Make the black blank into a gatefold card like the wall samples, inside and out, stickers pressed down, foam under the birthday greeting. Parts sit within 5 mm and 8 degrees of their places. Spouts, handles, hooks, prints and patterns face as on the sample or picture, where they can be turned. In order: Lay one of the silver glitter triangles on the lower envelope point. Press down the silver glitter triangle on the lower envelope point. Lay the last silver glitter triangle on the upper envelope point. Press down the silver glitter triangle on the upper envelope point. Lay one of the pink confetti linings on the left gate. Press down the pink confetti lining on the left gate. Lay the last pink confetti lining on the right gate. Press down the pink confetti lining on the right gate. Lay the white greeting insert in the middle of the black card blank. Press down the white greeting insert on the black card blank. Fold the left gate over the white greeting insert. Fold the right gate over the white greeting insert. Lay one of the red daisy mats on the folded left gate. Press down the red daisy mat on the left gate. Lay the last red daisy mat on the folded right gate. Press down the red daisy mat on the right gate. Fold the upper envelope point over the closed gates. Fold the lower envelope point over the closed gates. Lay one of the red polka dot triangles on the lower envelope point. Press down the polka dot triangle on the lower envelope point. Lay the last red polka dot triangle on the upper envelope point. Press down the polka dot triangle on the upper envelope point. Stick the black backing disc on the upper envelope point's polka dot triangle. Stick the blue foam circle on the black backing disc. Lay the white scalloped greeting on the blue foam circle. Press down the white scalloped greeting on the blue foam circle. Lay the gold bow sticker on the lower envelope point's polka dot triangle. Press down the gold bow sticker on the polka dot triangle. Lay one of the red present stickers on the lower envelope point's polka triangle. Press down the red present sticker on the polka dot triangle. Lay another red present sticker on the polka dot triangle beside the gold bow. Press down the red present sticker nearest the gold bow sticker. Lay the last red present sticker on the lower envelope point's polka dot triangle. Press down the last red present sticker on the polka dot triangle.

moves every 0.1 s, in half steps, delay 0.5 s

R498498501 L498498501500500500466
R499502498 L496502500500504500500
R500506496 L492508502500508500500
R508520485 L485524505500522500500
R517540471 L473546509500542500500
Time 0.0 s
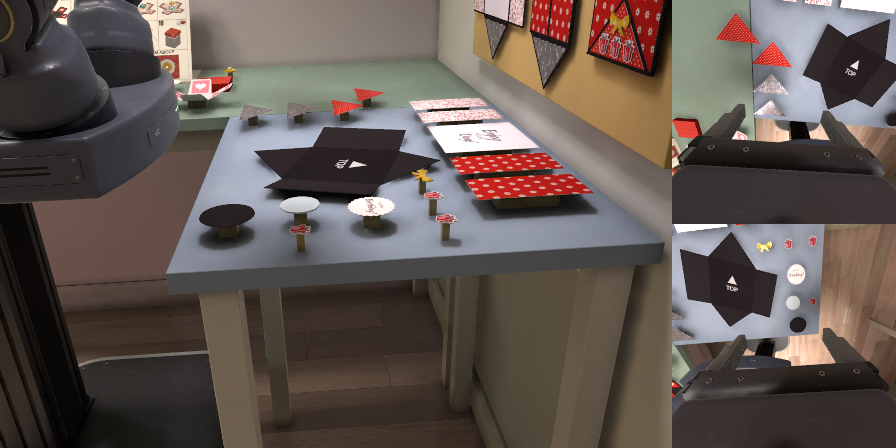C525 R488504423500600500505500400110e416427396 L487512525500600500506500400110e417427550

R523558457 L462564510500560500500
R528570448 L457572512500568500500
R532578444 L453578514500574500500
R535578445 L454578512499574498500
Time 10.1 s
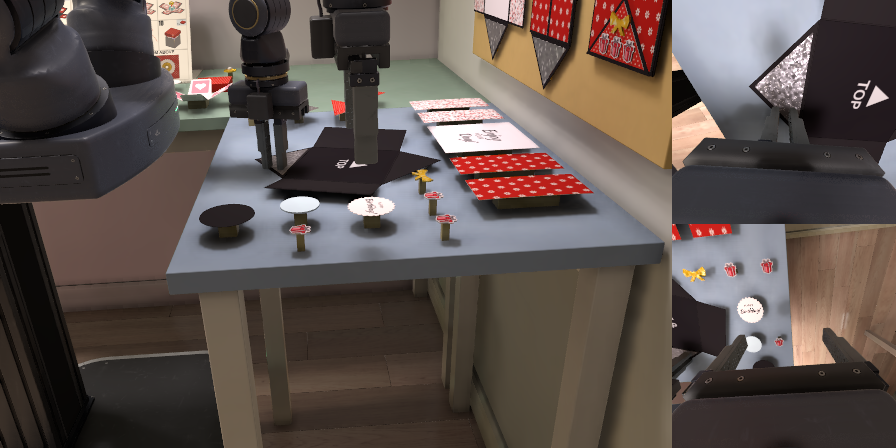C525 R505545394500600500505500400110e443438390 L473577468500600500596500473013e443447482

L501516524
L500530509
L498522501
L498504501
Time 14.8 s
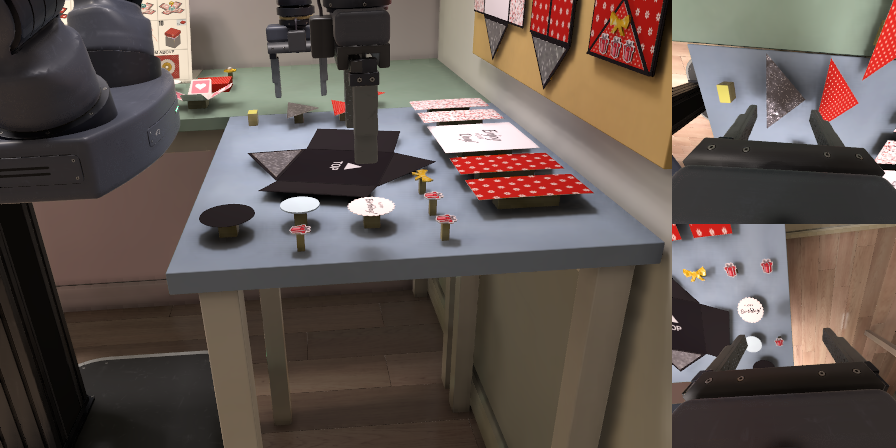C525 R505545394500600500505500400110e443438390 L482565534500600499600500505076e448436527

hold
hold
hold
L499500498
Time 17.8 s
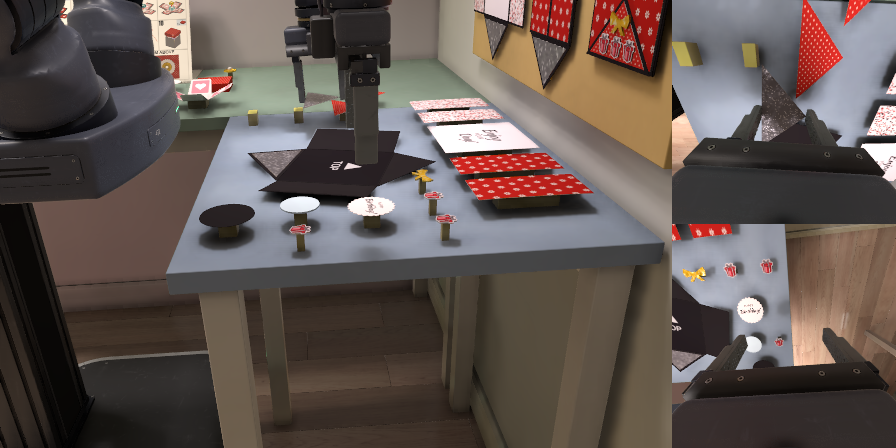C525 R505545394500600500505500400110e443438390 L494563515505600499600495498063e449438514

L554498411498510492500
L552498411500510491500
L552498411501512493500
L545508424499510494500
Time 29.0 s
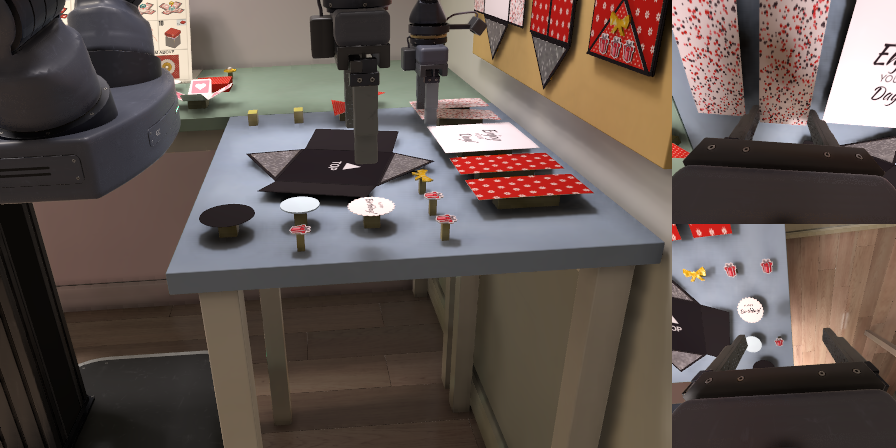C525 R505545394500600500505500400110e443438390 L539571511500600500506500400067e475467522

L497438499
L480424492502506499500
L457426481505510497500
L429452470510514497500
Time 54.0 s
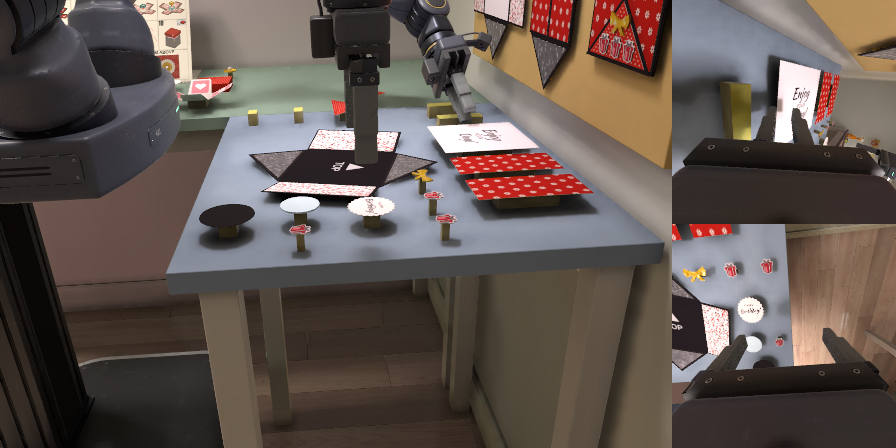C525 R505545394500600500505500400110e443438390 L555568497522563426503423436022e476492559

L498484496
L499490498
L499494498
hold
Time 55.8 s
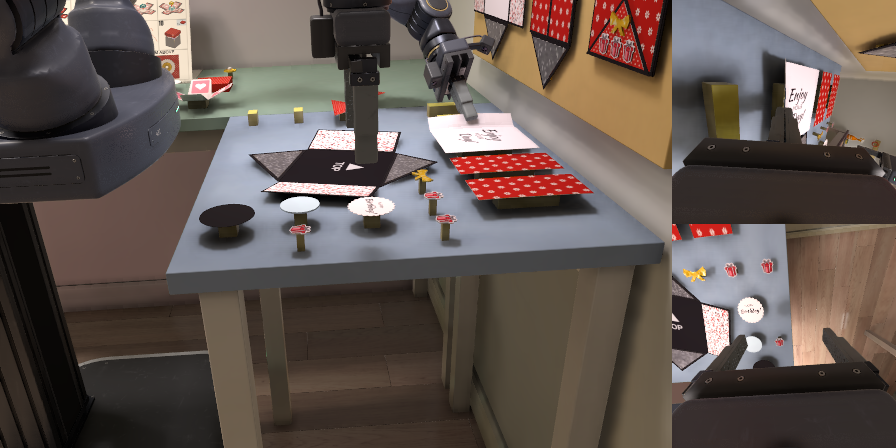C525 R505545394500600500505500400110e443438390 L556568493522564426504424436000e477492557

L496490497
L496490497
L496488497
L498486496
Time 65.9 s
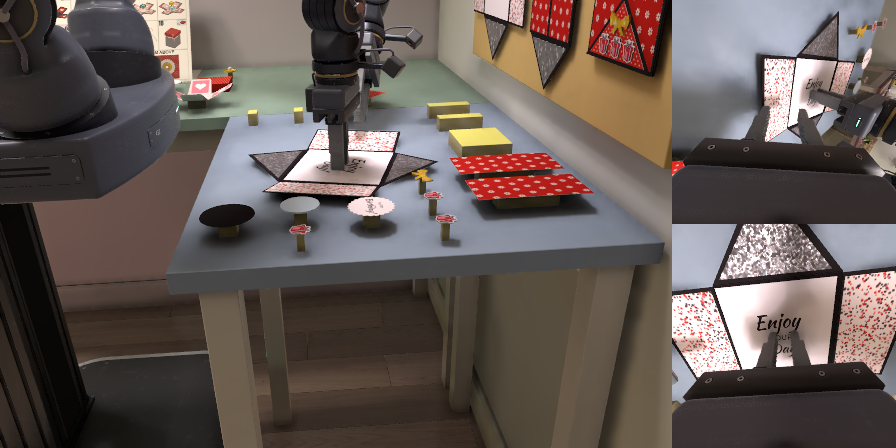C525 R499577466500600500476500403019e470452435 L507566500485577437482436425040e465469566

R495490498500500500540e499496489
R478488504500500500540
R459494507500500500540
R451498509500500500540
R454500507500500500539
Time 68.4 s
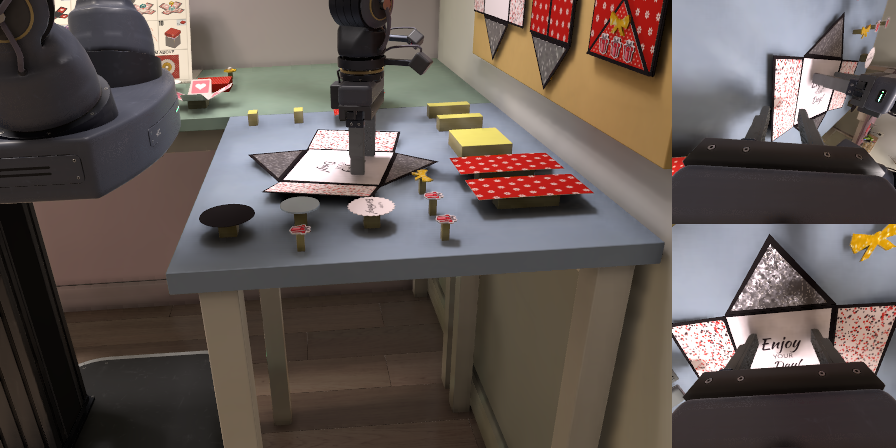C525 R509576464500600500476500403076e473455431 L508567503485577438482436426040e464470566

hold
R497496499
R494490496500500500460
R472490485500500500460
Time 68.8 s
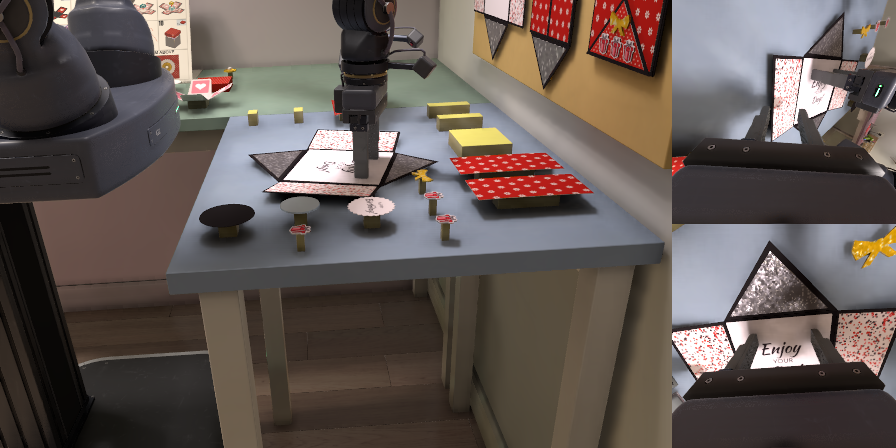C525 R510577464500600500476500403076e474456431 L508567503485577438482436426040e464470566

R449494470500500500460
R440496461
R445498462500500500460
R465502475500500500471
R487506491
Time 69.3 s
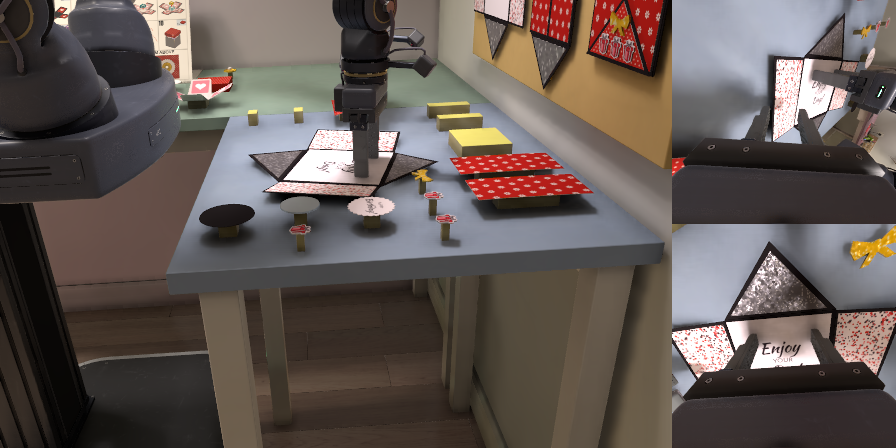C525 R509576463500600500476500403076e473456431 L508567503485577438482436426040e464470566

R497510499
R500510500
R500506500
hold
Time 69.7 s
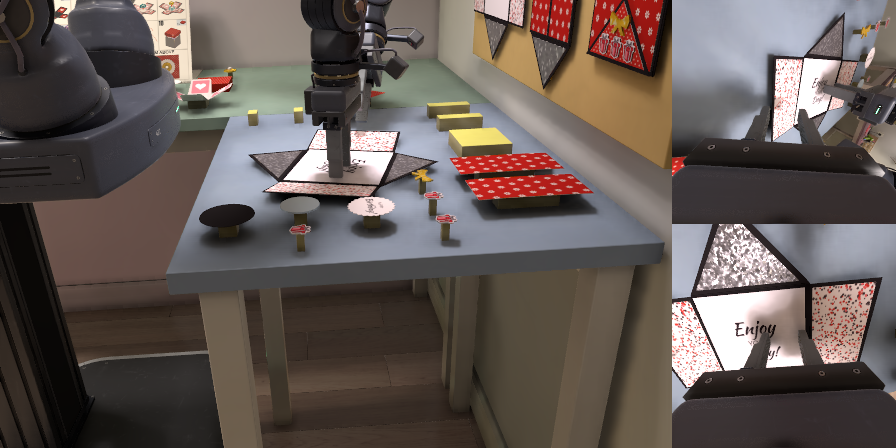C525 R498575456500600500477500403036e469450428 L508567503485577438482436426040e464470566

hold
L499502498
L498508496500498500500
L496516493
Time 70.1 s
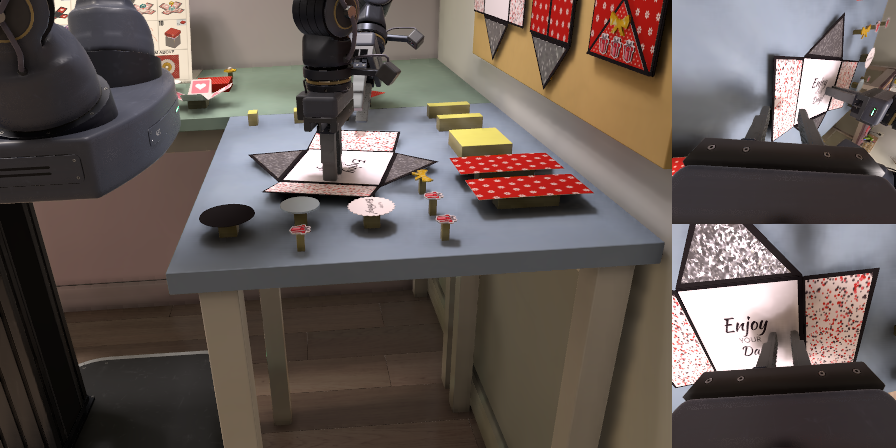C525 R496577455500600500477500403019e469450428 L508567503485577438482436426040e465470566

L495522489
L492514479
L491500469
L491482464
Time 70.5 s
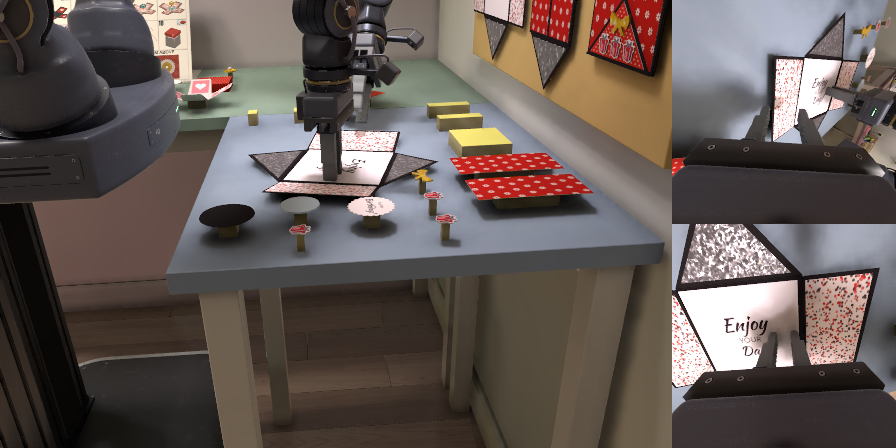C525 R496577455500600500477500403019e469450428 L508567503485577438482436426040e465470566

L490468462
L489464461
L490464458
L489470452
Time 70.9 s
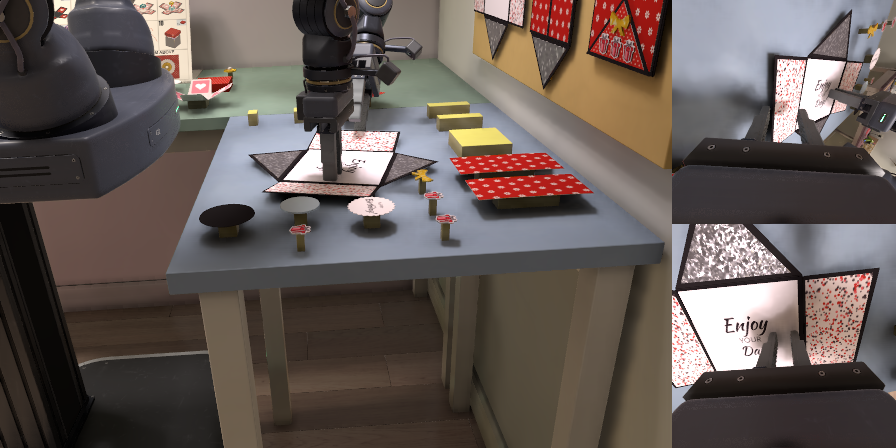C525 R496577455500600500477500403019e469450428 L507571499485577437483436425040e466473566

L488482450
L488494448
L488506450
L489520456
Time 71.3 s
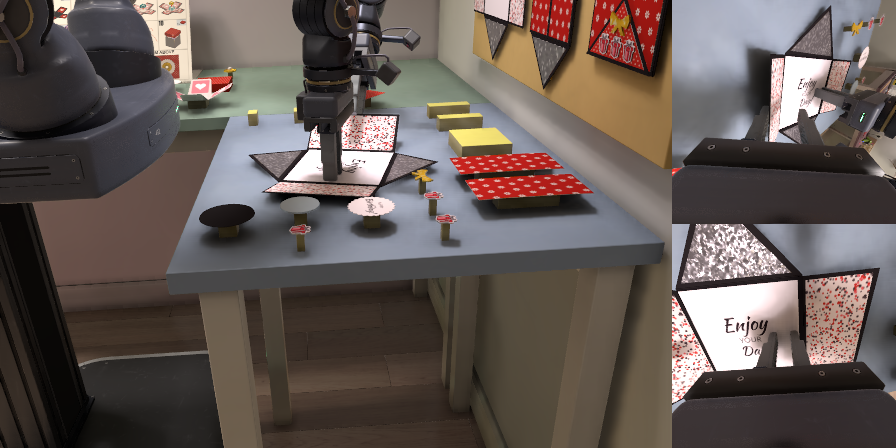C525 R496577455500600500476500403018e469450428 L505565491485577438483436425040e466468562

L491532464
L496538482
L498538496
L499528503
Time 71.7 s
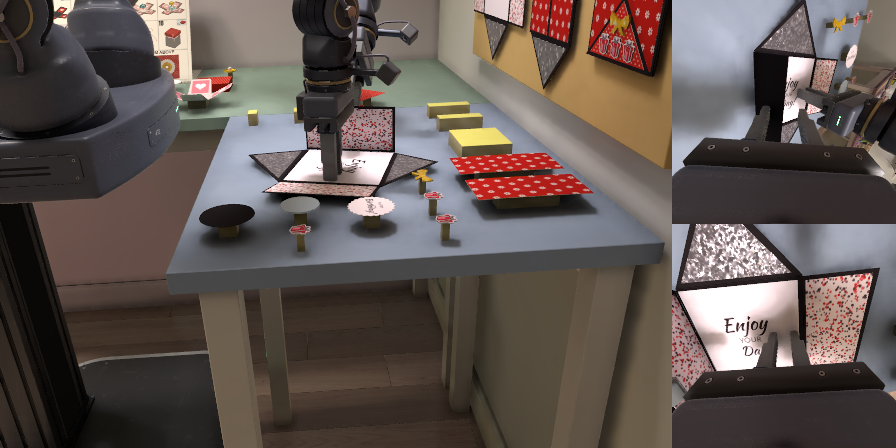C525 R496577455500600500476500403018e469450428 L503562480485577438482436425040e467465557

L499514503
hold
L500504500
hold
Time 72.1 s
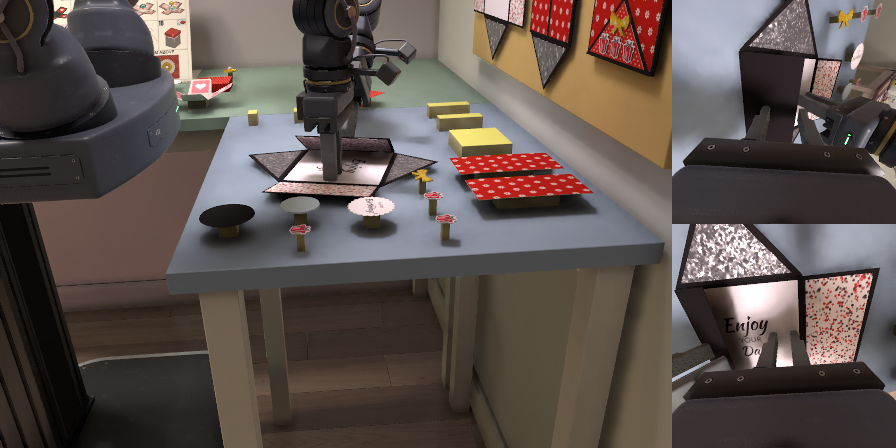C525 R496577455500600500476500403018e469450428 L501569474485577438483436425040e471469553

hold
R498500501
R497492499502500499522
R495468494506500499500
R488448486513500498500
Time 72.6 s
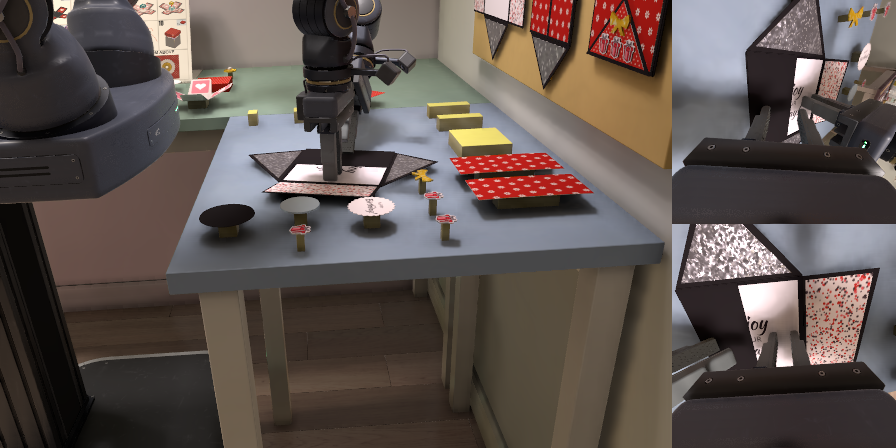C525 R496577455500600500476500403018e469450428 L501572475485577437482436426039e472472553

R475456472527500496500
R462472461540500491500
R459480453544500489500e457498360
R463484458540498491500e457512369
R470490466532498493500e461526381
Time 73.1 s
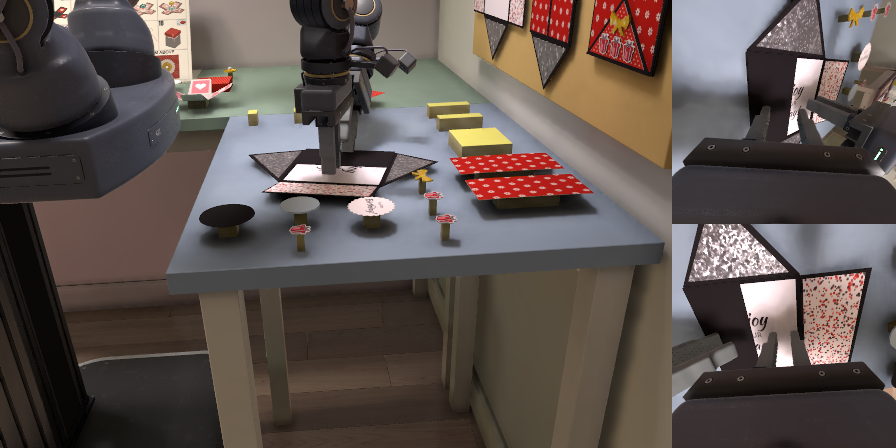C525 R496572454500600503476503403025e467448426 L501572475485576437483436426039e472472553

R472492467530500494500e454538382
R471494465532500493500e446548382
R470500462532500493500e438558385
R468506458532500493500e433568393
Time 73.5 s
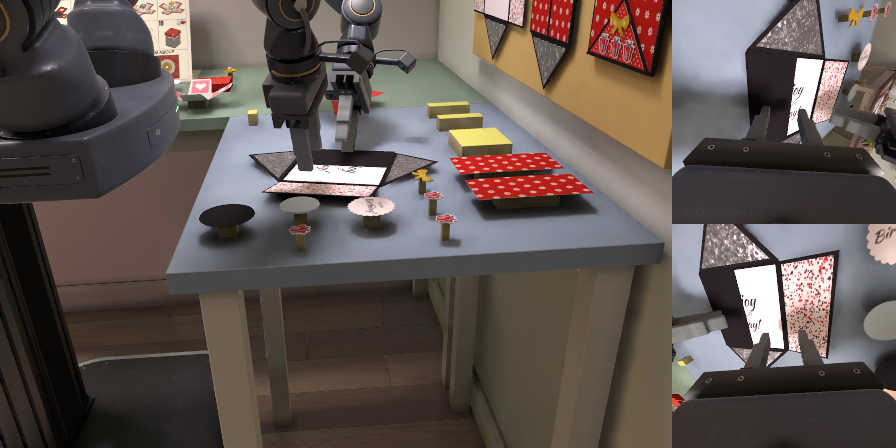C525 R488566446507595531478532408040e458444401 L501572475485577438483436425039e472472553

R478510469522500496500
R491510482
R497506495
hold
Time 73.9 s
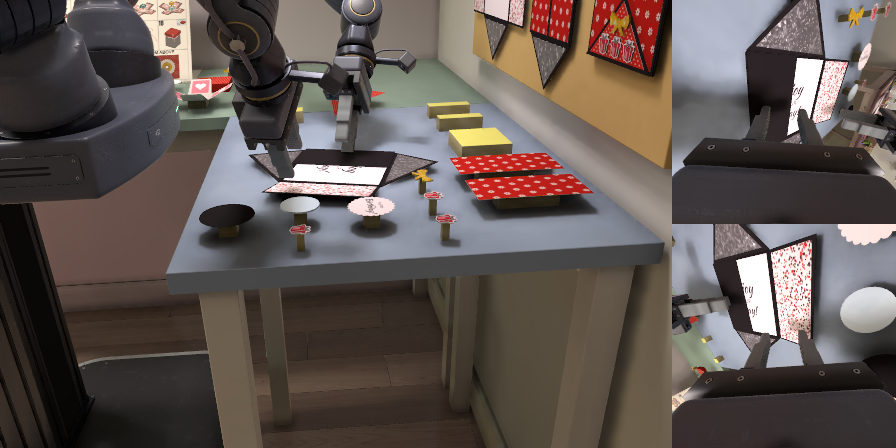C525 R482565439512584552481554418040e447451375 L501572475485577438483436425039e472472553

hold
R498500501
hold
hold
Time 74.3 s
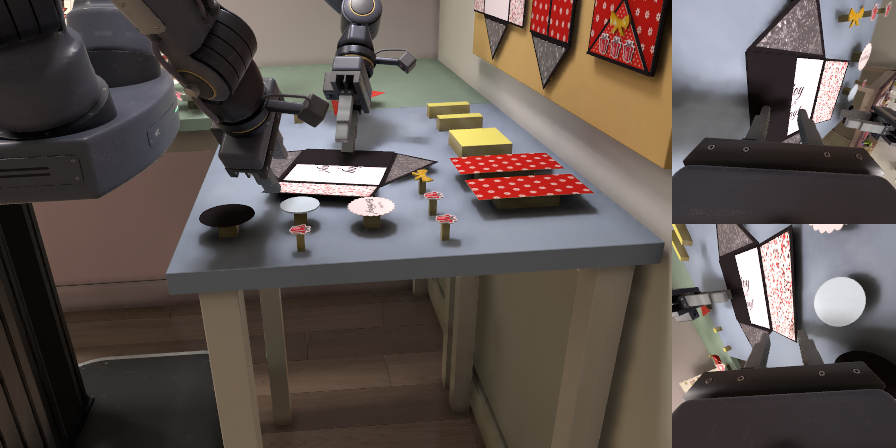C525 R478567433514576563483565426040e437461360 L501572475485577438483436425039e472472553

R499500503
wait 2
R498500501
hold
R498500501
R498504501
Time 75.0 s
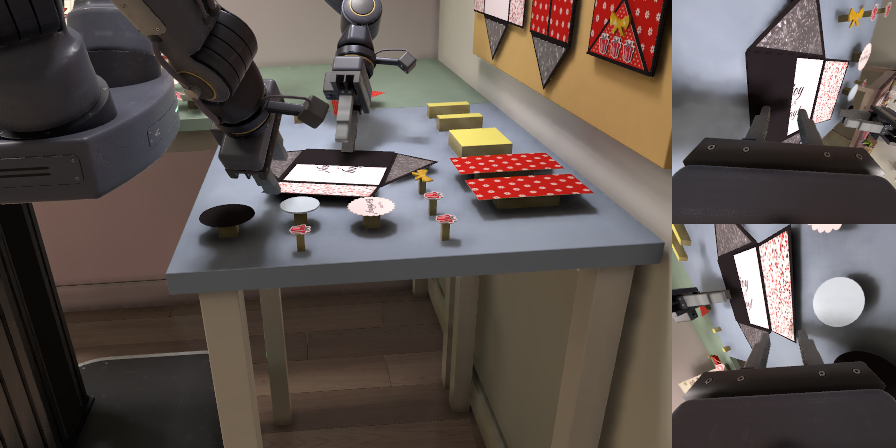C525 R478567433514577563482564425040e437461360 L501572475485577438483436425039e472472553

R497510504
R500520509
R503520514
R505510524
R505494533
R504476536
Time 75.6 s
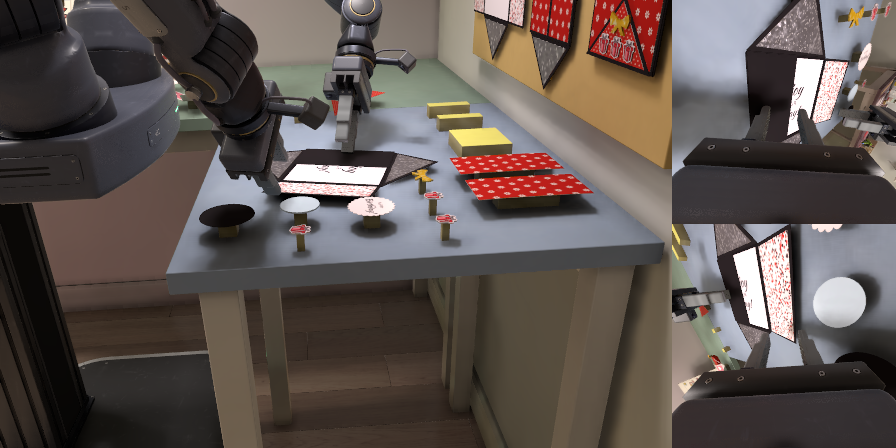C525 R478568433514577563482564425040e438462360 L501572475485577438483436425039e472472553

R505464538
R506462539
R508468543
R508476547
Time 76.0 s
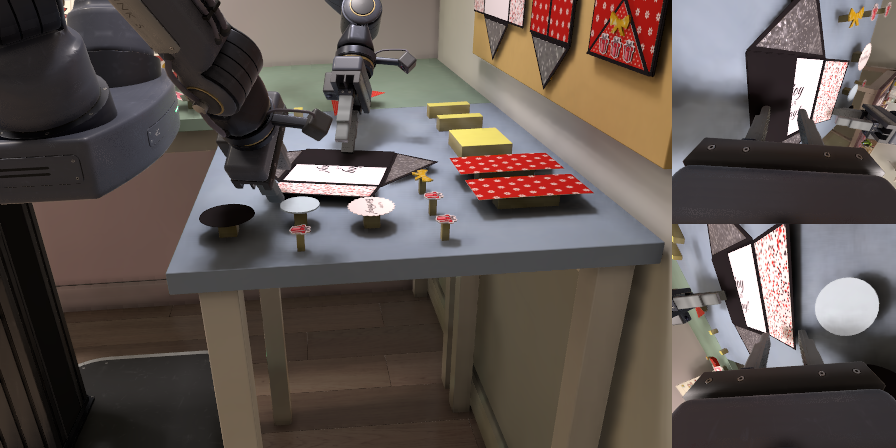C525 R479571437514577563482564425040e443465360 L501572475485577438483436425039e472472553

R510486551
R511496553
R509510549
R506526539
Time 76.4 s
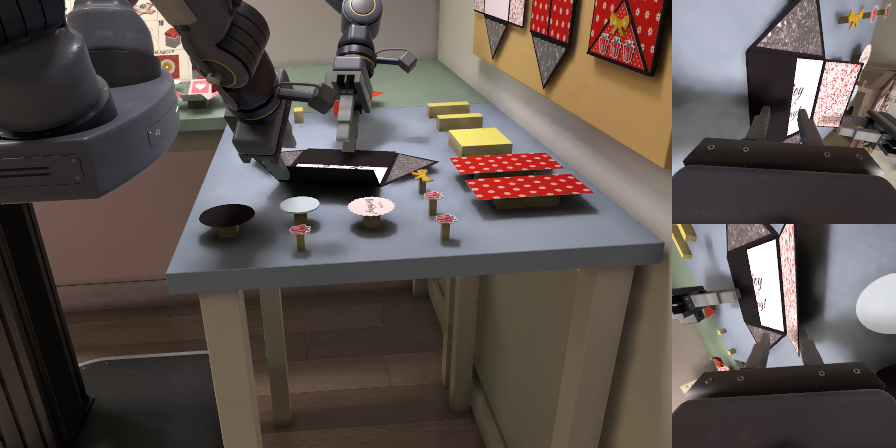C525 R481565445514577562482564425040e446460366 L502572475485577438482436425039e472472553

R505534529
R500538513
R498536501
R498522496
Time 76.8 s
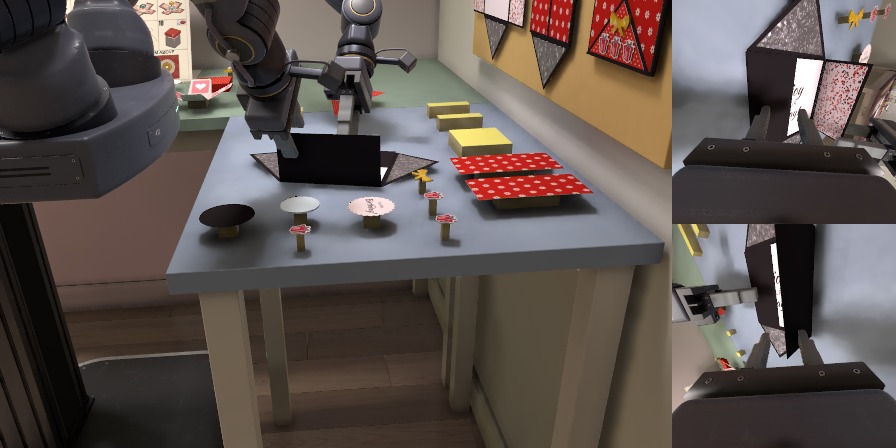C525 R484562456514577563482564425040e453457374 L502572475485577438482436425039e472472553

R498510496
R497504499
R497504499
R497504499500500500500
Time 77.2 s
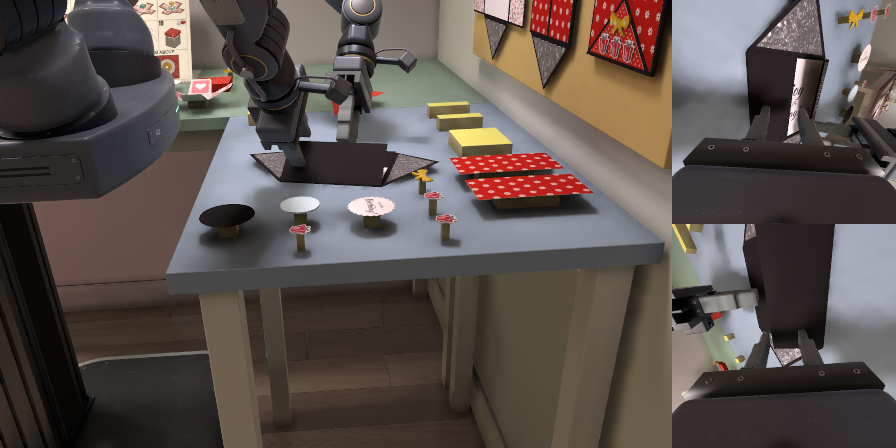C525 R485569462514577563482564425040e462464377 L502572475485577438482436425039e472472553

hold
hold
R497498499 L496496500
R499490498 L498486501
R504466498497500499500 L510462511
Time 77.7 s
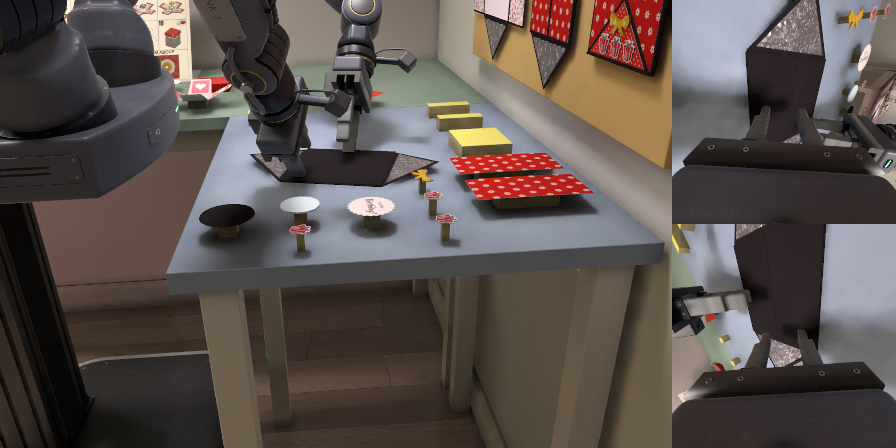C525 R485572462514576563483564426039e463467376 L502572475485577438482436425039e472472553

R514446497493498499540 L525442523497498499500
R544454489484494499500 L550456547496498500500
R576474482473490500500 L574480564494500501500
R597486479467488501500 L588490574492500502500
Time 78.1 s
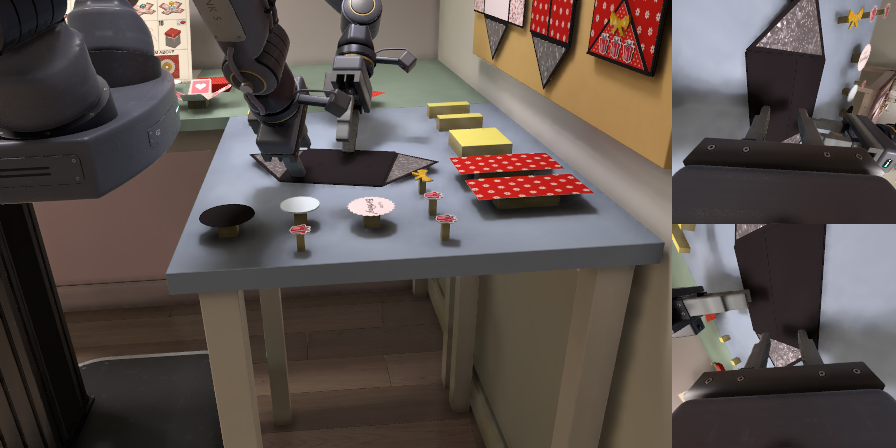C525 R485572462514576563483565426040e463467376 L501571475485577438482436425040e472472553

R597494479467488501500 L582494571492500502500
R599496475464488500500 L575492565494500501500
R597500474464488500500 L561494550496500500500
R597500474465488502500 L539496534498500501500
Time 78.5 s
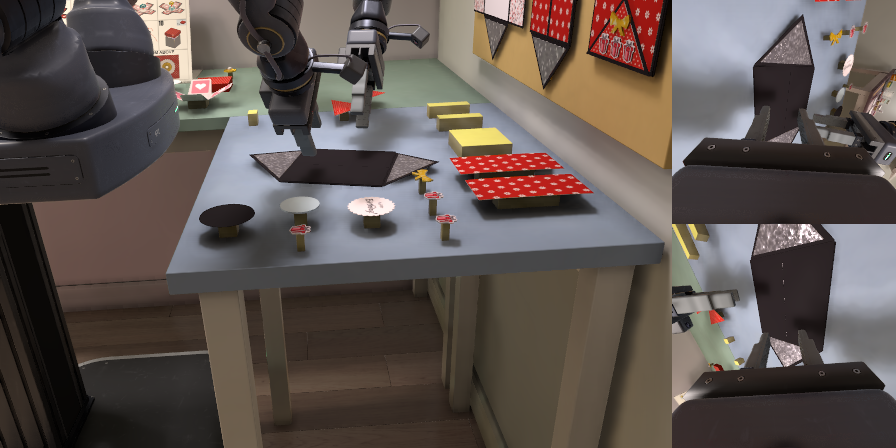C525 R492563459513582556485558420041e459455383 L510562482486575436483434427040e469468555

R597500474466488504500 L520498517498500501500
R595500475466488504500 L504498504
R591504477468488503500
R566524485477490503500
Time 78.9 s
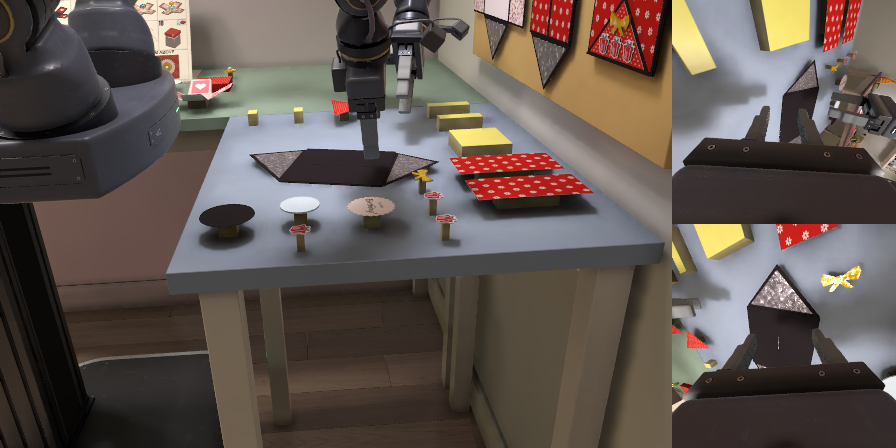C525 R514562454507594534493535406080e464448405 L528561496484571432484430430040e473478559

R538544490486494503500
R514546493
R503538496
R499524498
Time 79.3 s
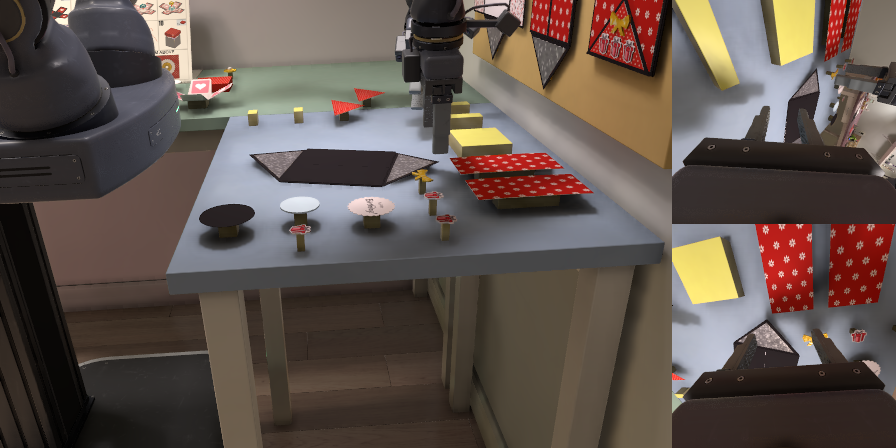C525 R536562448502600509501509400080e473455420 L533561500484570431484429431040e474483558

R498512501
R498504501
hold
hold
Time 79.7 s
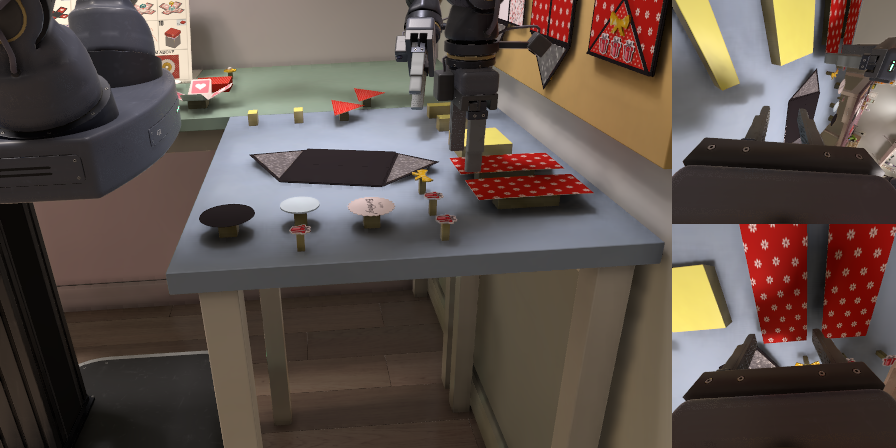C525 R543570446500600500505500400080e481467427 L533561500484571431484429431040e474483558

hold
hold
hold
R497496499
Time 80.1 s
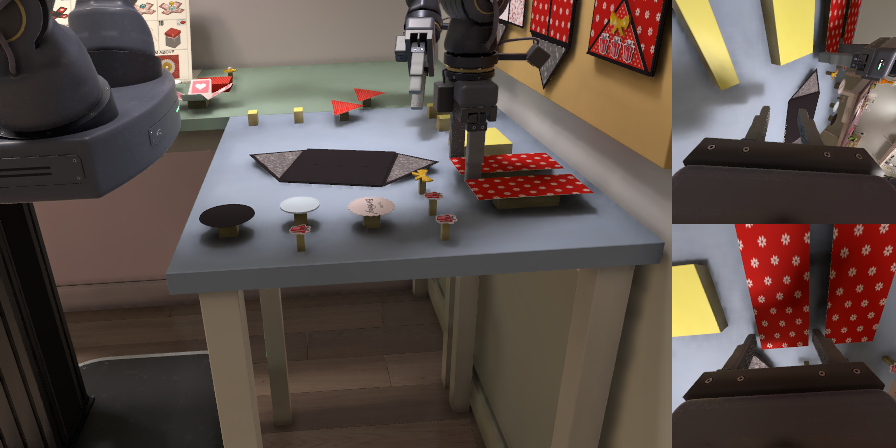C525 R543573446500600500505500400080e482469427 L533561500484571431484429431040e474483558

hold
hold
hold
R499500498500500500478
hold
R497498499
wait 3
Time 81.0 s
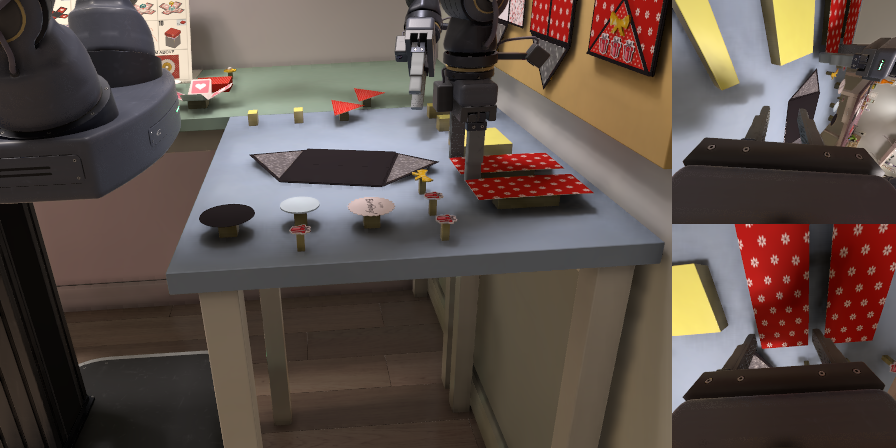C525 R543573446500600500505500400080e482468427 L533561500484571431484429431040e474483558

hold
hold
R497496499
R496494497
